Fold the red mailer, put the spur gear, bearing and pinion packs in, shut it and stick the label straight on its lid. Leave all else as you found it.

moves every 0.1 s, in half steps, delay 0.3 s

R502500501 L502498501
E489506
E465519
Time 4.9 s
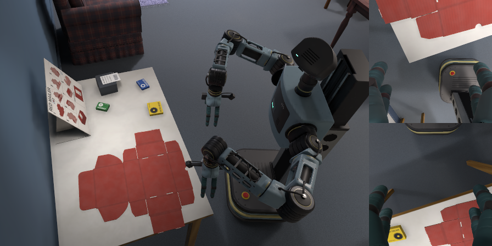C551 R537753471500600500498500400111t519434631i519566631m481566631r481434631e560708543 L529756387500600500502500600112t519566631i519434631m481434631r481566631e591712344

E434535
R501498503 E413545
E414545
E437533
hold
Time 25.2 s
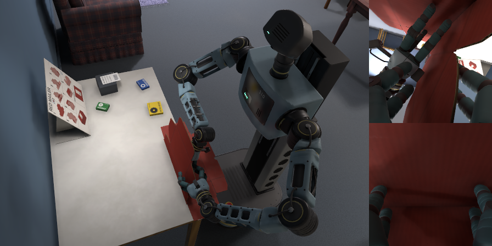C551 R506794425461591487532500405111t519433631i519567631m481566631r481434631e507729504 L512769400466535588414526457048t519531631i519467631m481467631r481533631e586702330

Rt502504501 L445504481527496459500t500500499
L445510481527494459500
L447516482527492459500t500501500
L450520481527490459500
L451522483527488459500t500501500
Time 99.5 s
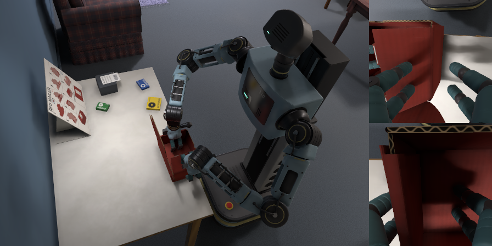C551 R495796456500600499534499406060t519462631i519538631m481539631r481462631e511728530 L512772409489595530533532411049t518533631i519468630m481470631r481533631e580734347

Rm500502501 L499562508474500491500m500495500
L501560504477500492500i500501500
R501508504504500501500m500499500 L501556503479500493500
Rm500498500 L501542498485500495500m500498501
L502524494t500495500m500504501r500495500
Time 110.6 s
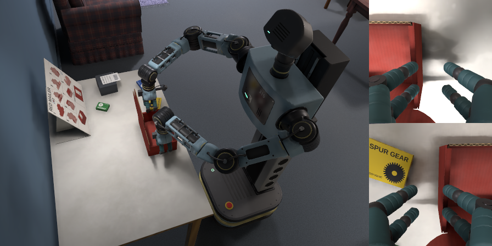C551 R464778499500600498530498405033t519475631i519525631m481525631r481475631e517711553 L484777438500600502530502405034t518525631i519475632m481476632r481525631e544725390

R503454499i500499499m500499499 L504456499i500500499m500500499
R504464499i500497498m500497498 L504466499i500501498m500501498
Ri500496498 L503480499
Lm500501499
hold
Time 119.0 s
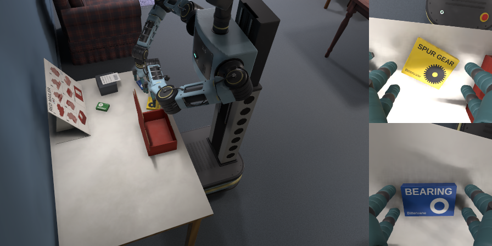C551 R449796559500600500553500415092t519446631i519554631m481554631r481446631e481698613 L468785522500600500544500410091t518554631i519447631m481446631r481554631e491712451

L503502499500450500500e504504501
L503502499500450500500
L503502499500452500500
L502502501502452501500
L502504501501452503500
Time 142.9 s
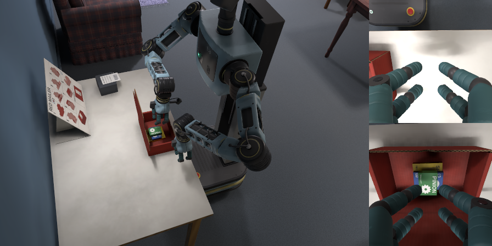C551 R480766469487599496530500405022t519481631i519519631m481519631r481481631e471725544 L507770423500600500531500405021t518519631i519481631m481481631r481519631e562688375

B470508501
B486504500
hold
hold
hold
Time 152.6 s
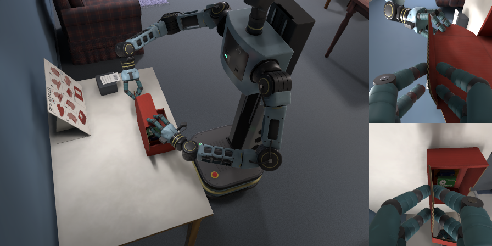C551 R447756496518584448596497529000t519495631i519507631m481508631r481495630e490709580 L471744450428505569509600502007t518515631i519492628m481484631r481515631e586731398

L518476466519498443500i500496502
L535474453512500464500i500496502
L544472445i500496501
Rt500514493m500478487r500517491 L538478458
hold
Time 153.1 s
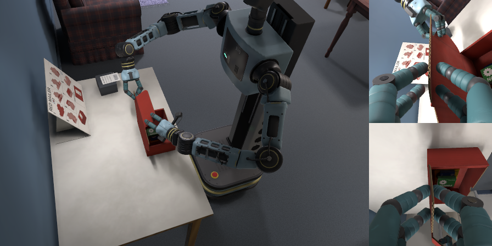C551 R447756496518584448596497529000t519495631i519508631m481508630r481495630e490709580 L471740447437528572557580519010t518515631i519489630m481484631r481515631e579712384

hold
hold
L502500501
hold
L503500499497502501500t500504500i500496500m500496500r500504500
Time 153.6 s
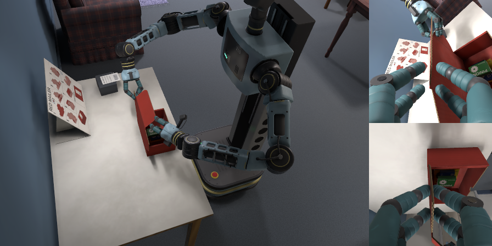C551 R447755496518584448596497529000t519495631i519507631m481508630r481495630e490709580 L477737440439531573563574521014t518515631i519485631m481484631r481515631e584707381

L499500491487516514500
L498502482473534529500m500497500
L496502475464548543500
L495504473460554548500
L495504473459556552500e449516514
L495502473457556551500
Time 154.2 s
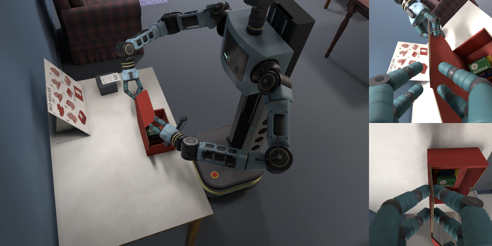C551 R447755496518584448596497529000t519495631i519508631m481508630r481494630e490709580 L477737439443532575560579513021t518519631i519482631m481481631r481518631e583708382

L493502472457556551500
L495502473457556551500
L495502473458558549500
L495500473457558551500
L495500473455556550500
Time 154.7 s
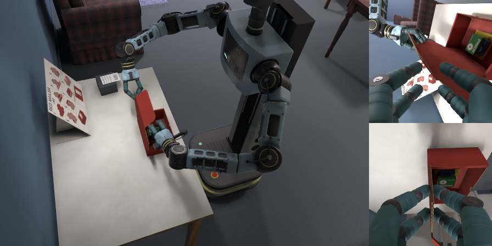C551 R447755496518584448596497529000t519495631i519507631m481508630r481494630e490709580 L476738433461538584527592471022t518519631i519481631m481481631r481519631e574711384

L494500475455556550500
L496502475455556550500
L496502475458556549500
L496502475458556549500e465476505
L496502475458556549500
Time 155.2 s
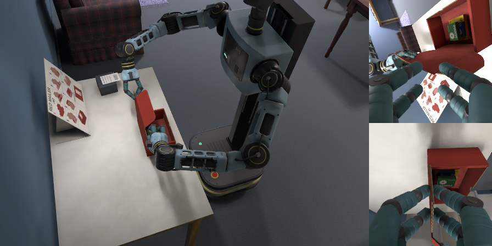C551 R447756496518584448596497529000t519495631i519507631m481508630r481494630e490709580 L475739428478552583480580444022t518519631i519481631m481481631r481519631e564710387

L496502475455558550500
L496502475455558550500
L498502476457558551500
L496502480458556549500
L490512505464548545500
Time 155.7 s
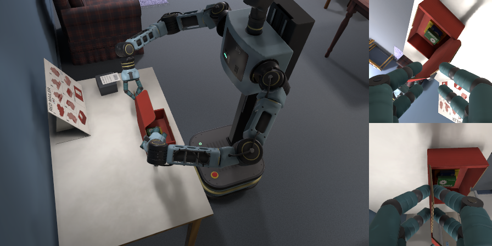C551 R447756496518584448596497529000t519495631i519507631m481508630r481494630e490709580 L474740422488569571434548442022t518519631i519481631m481481631r481519631e557706388

L483518532469540536500
L483516538480526523500
L491510526489514513500
L496502511
hold
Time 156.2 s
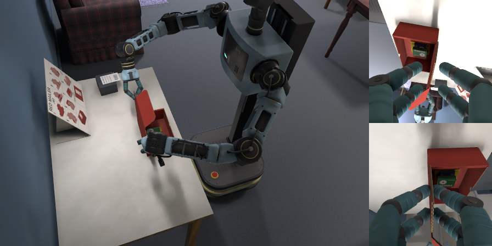C551 R447755496518584448596497529000t519495631i519507631m481508630r481494630e490709580 L472742420486582555407509463022t518519631i519481631m481481631r481519631e556705388

hold
L499512510498500506500
Ri500476486r500516491 L495526520497502509500
L492540529497502509500
L491546533
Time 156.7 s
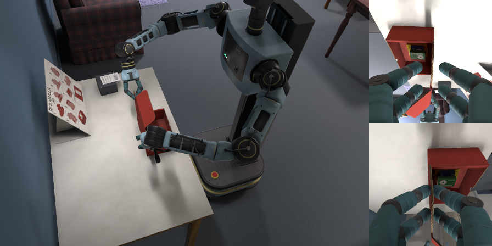C551 R447755496518584448596497529000t519495631i519507631m481508630r481494630e490709580 L470744423485584552405502469022t518519631i519481631m481481631r481519631e555705389

L491550533
L492548531
L496536524
hold
hold
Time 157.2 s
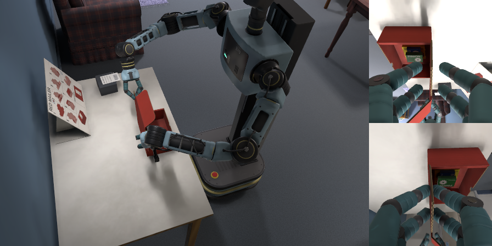C551 R447756496518584448596497529000t519495631i519507631m481508630r481494630e490709580 L468751428482584551405498470022t518519631i519481631m481481631r481519631e555709391

Lt500496500i500505500m500506500r500495500
hold
Lt500496500m500506500r500495500
Lt500496500i500505500m500506500r500495500
Lt500496500i500505500m500506500r500495500
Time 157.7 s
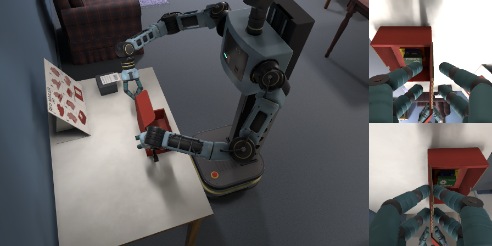C551 R447756496518584448596497529000t519495631i519507631m481507630r481494630e490709580 L468755431482584551405498470020t518518631i519482631m481482631r481519631e554711392

Lt500496500m500506500r500495500
Lt500496500i500505500m500506500r500495500
Lt500496500i500505500m500505499r500499499
Lt500496500i500505500
Lt501500500i500501500r500498499
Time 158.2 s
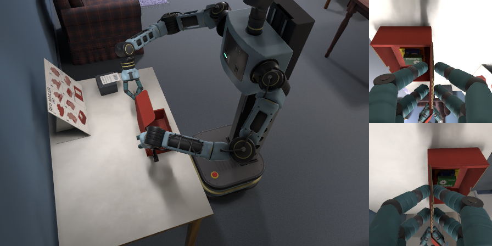C551 R447756496518584448596497529000t519495631i519507631m481507630r481494630e490709580 L468755431482584551405498470007t518512631i519489631m481491631r481511631e554711392

Lt500495498i500508496m500510495r500489496
Lt500490494i500515491m500518490r500481491
Lt500486493i500520488m500523487r500477488
hold
hold
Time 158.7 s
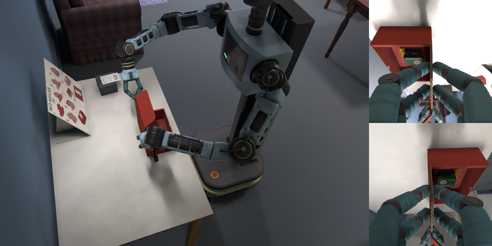C551 R447756496518584448596497529000t519495631i519507631m481507630r481494630e490709580 L468755431482584551405498470000t519509631i519494631m481494631r481509631e554711392

hold
hold
L501496498
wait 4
R511500504501522504500 L509498503500478500500e522496486
R519500506500544506500 L517498506500456500500
R527498507497562508500 L524498510502438501500
R531498508497570508500t500513493i500476485r500516492 L527498513501430503500
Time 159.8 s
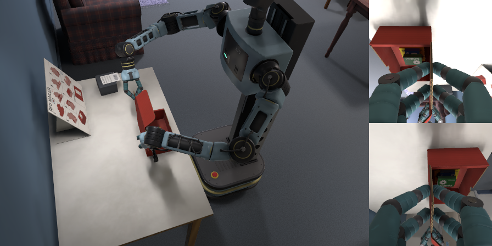C551 R447755496518584448596497529000t519495631i519507631m481507630r481494630e490709580 L467755431482584551405498470000t519508630i519495630m481495631r481508630e554711392

R532498505496572505500 L524498517502428501500
R532500500497572503500 L523498519502426501500
R531500496496572501500t500515493i500478487 L521498520504426501500
R530500491496574499500 L520500522504426501500i500517491r500480490
R527500488496574499500 L515500524504426501500
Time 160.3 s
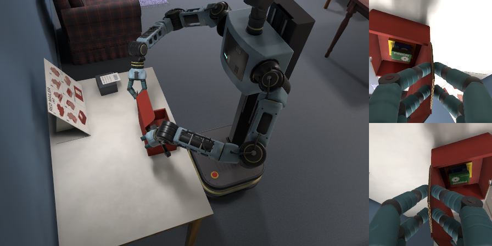C551 R450756497494584446600502493000t519493631i519506630m481507630r481494630e495709591 L470756433464584541422497438000t519508630i519495630m481495631r481508630e563710387

R526500486496574499500 L512500525504426501500
R523500482496574501500e496530467 L508500526504426501500
R522500480496574501500 L506500525504426501500
R519500477496574501500 L504498527503426503500
R517500476496574501500 L501498528503426503500
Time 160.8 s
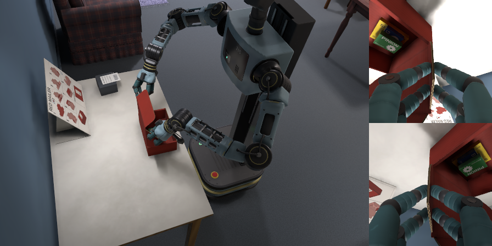C551 R455756495469583454585502447000t519493631i519506630m481507630r481494630e498712593 L474755437448583520461498408000t519508630i519495630m481494631r481507631e568713387

R515500475496576501500 L499498529503426503500
R515500475496574501500i500479488m500478487 L499500529503426503500
R518504479494566506500 L504502527501434509500
R524508485490554516500 L511506525499446516500
R531514496488536528500 L525514521494464530500
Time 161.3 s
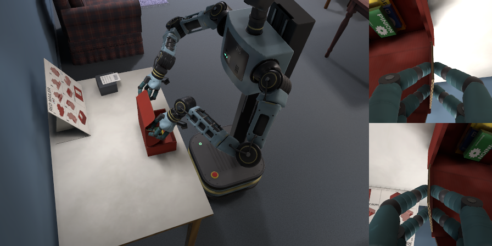C551 R458756492451583473549501413000t519493631i519506630m481507630r481494630e496719582 L474756441444583494509499400000t519508630i519495630m481494631r481507631e562720394

R537520504485518539500 L533520515491482539500
R540526512484504545500 L540526514487496544500
R539530515486496548500 L541530510484504545500m500524486
R538534517488492549500 L540534507482510547500
R535538516490490549500 L538536507482512547500
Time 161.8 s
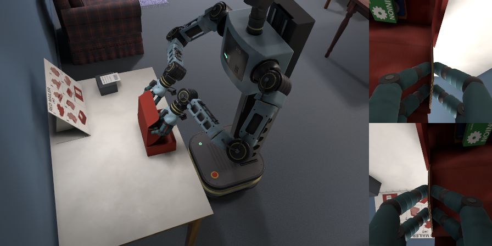C551 R462757490435575487517499402000t519493631i519506630m481508630r481494630e498726572 L476757445439575473541501409000t519508630i519495630m481494631r481507631e559727402

R533540515490488549500 L536538506480512546500e550508490
R531542515491488550500 L534540505480512546500
R529544514491488550500 L532542505478512545500
R526548515493488551500e521516505 L530546504479512543500
R525550515493488551500 L528546503477510543500
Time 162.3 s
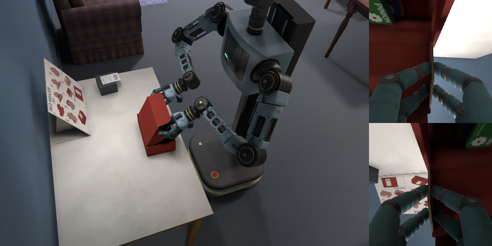C551 R469763492415549479522497403000t519493631i519506630m481508630r481495630e505730579 L483763447418549470536503407000t519508630i519495630m481494631r481507631e570730400

R521548513495490547500 L524544504479510542500
R516536510497492535500 L518534502483508530500
R510522508
L506508500496502507500
L503502499
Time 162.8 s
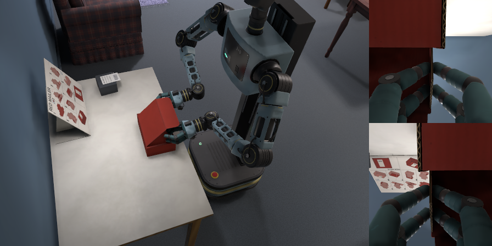C551 R473770494406520472529500404000t519494631i519507631m481508630r481495630e510734580 L488770447407521471530499405000t519508630i519495630m481494631r481507631e576734402

Li501518490m501524485r501480489
hold
Lt500491496i501514493m501519490r501484492
Lt500497499i500505498m500507497r500495498
Lt500501500i500499500m500499500r500501500
Lt500503500i500497500m500497500r500503500
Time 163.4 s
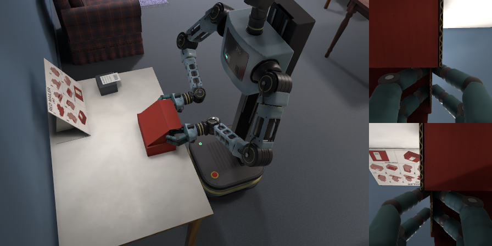C551 R474773495405509469531502405000t519494631i519507631m481507630r481494631e511735579 L489773448404509473527498404000t519508630i519494630m481494631r481508631e576735403

Lt500505500i500495500m500495500r500505500
Lt500508500i500492500m500490499r500508500
Lt500505501i500491500m500490499r500506500
Lt500503501i500495500m500494499
L506498502t500505501i500494500m500494500r500506500
L533494509t500517500i500484500m500485500r500517500
L563490519t500518500i500482500m500483500r500518500
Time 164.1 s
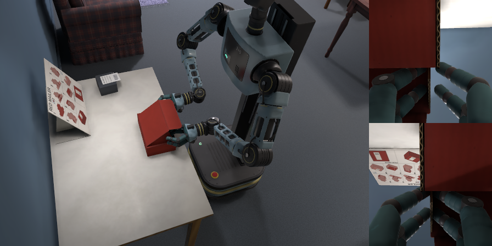C551 R475773495405509469531502405000t519494631i519507631m481507630r481494631e511735579 L489773447404509472527497404013t519515630i519486631m481485631r481515631e576735403

L586488525i500486500
L598486529e537500496
L600484530i500497500m500497500
L600484523
L594484496497504497500
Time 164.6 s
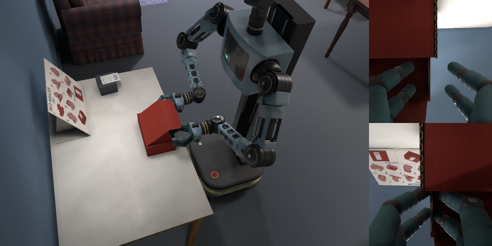C551 R475773495405509469531502405000t519494631i519507631m481507630r481494631e511735579 L497772449404509473527497404047t519532631i519469631m481468631r481531631e580735402

L582482458493510489500
L552480414487522477500
L514474384481532464500
L458468382473542450500
L413464396469548441500
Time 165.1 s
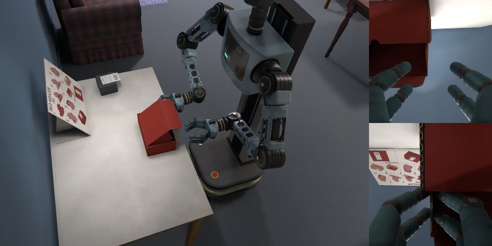C551 R475773495405509469531502405000t519494631i519507631m481507630r481494631e511735579 L515769451404511474525496403052t519534631i519466631m481466631r481534631e589732399

L392460419468552438500
L391458435472550440500
L412452453473550442500
L443446470473552442500
L472442488474554440500
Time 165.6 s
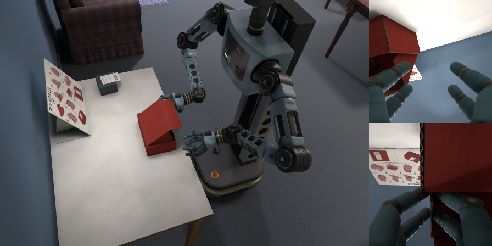C551 R475773495405509469531503405000t519494631i519507631m481507630r481494631e511735579 L510765432407536493498477403052t519534631i519466631m481465631r481534631e596702380

L496442507471558435500
L507446528470560433500
L510456556470562428500e386486499
L503466584470562428500e341496513
L490476615470558433500e301502538
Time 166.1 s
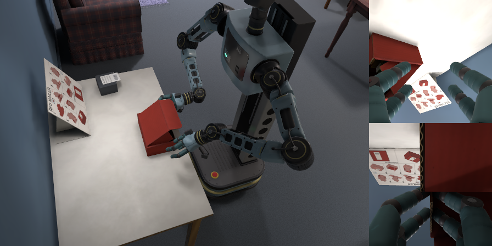C551 R475773495405509469531503405000t519494631i519507631m481507630r481494631e511735579 L496756423433574511451468419052t519534631i519466631m481465631r481534631e593690377

L478484638472552440500e285506566
L466494655476540452500e288508595
L459500664481530464500e308508616
L456504667484524471500e332506633
L455510664486520478500e357508646
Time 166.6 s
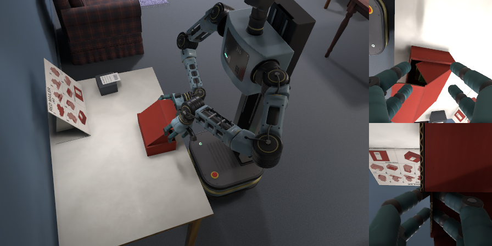C551 R475773495405509469531503405000t519494631i519507631m481507630r481494631e511735579 L496750439477597512414486451052t519534631i519466631m481465631r481534631e564690381

L457524657489518482500e383512650
L463532633494512487500
L478528588
hold
hold
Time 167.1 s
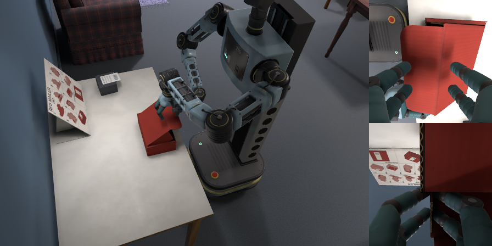C551 R475773495405509469531503405000t519494631i519507631m481507630r481494631e511735579 L488751470500600502405501468052t519534631i519466631m481465631r481534631e531691406

hold
L500500500
L500500500
hold
L502502501501500498500
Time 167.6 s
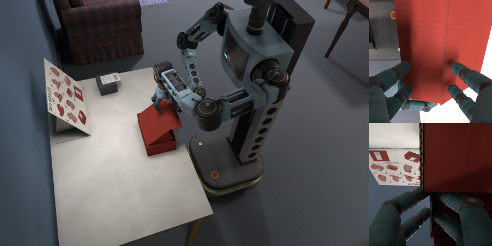C551 R474773495405509469531503405000t519494631i519507631m481507630r481494631e511735579 L485755481503600501404504471052t519534631i519466631m481465631r481534631e525693417

L502508501502500494500
Rt500509496i500486493m500486493r500511495 L501514503501500490500
Rt500502499i500498499m500498499r500502499 L501520503503500486500
R513498505t500498500i500502500m500502500r500498500 L503518503505500487500
R542494514t500496500i500504500m500504500r500496500
R573490523t500491500i500507500m500508500r500492500
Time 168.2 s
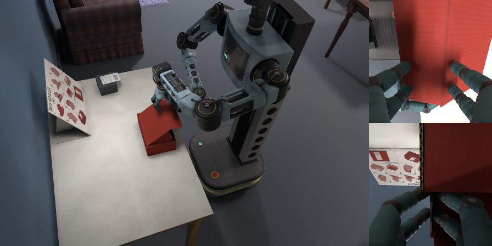C551 R474773495405509469531503405000t519494631i519507631m481507630r481494631e511735579 L485756481507600502405507471052t519534631i519466631m481465631r481534631e525694417

R595486530t500483500i500515500m500516500r500484500 L504502499501500498500
R603484533t500487500i500512500m500512500r500487500
R605484534m500508500e531510515
R591484544500500500500
R562486572501496496500
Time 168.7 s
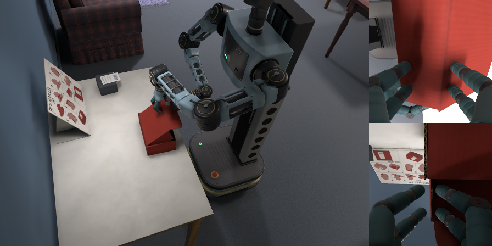C551 R485772499405509469532503405020t519481631i519518631m481518631r481483631e514736581 L485758482512599504405512471052t519534631i519466631m481465631r481535631e524695419

R517490592505490485500
R458494598512482470500
R405494575518472453500
R361496537525464439500
R341494501526458429500
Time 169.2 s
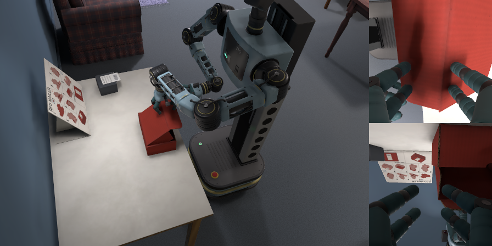C551 R498769511407514466535503406030t519477631i519523631m481523631r481477631e518733590 L485758482512599504405512471053t519535631i519466631m481465631r481535631e524695419

R341492475525458428500e452372534
R350488463521460431500e443404500
R353492448517464438500e422432461
R351498434513466443500e400444421 Lt499500500
R353504422511470449500 Lr500499499
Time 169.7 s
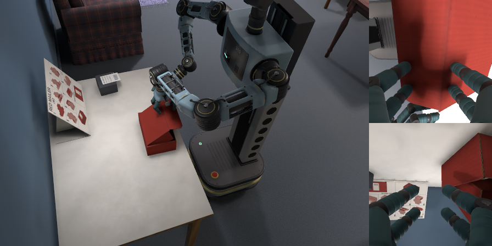C551 R471772516432556452557499418030t519477631i519523631m481523631r481477631e510705608 L485758482512599503405512471053t519534631i519466631m481465631r481535631e524695419

R354506421513474456500e390454363
R368508417514476460500e411482353
R408516399509480467500e435514351
R458528380505484474500e455534354 Lr500500501
R509540368e470536365 Lt501500500
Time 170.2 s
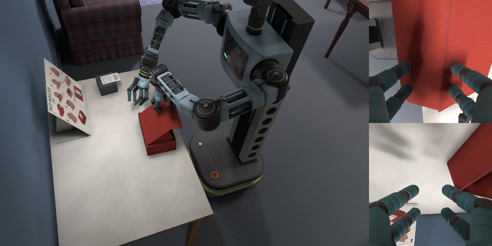C551 R442775504469580449571484431030t519477631i519523631m481523631r481477631e492694594 L485758482512599503405512471052t518534631i519466631m481465631r481534631e524695419

R540544376503496492500
R542534413
R531520453
L502500501
hold
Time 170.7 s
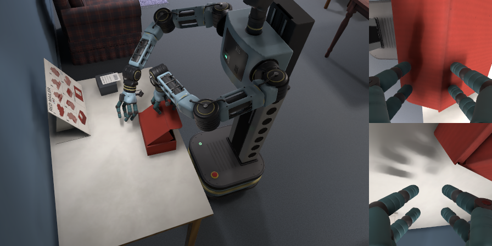C551 R437781481485585450574476437030t519477631i519523631m481523631r481477631e482697567 L485758482512599504405512471052t519534631i519466631m481465631r481534631e524695419

hold
hold
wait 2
R505498498
Lr500500499
hold
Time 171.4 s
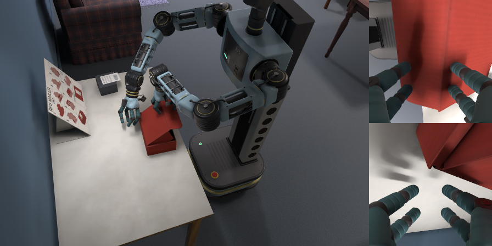C551 R439783477485586451574477436030t519477631i519523631m481523631r481477631e482699562 L485758482512599504405512471053t519534631i519466631m481465631r481534631e524695419

hold
L503500499499500502500
R505500504 L506500502497504508500
R510500508500502500500 L509500503495506513500r500500501
R516498510 L511500506497506514500t499500501
R517498512500504500500
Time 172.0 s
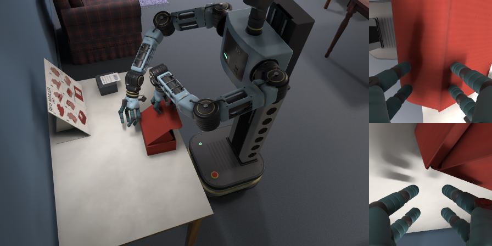C551 R439783477485586451574477436030t519477631i519523631m481523631r481477631e482699562 L485758482512599503405512471053t519534631i519466631m481465631r481535630e524696419

R517498512500504500500
R515500511500504500500 L502500501499500502500t500499500
R512498508 L502504501496500511500
L503508499493500521500t500499499r500498500
R506498502 L503514499492500531500r500499500
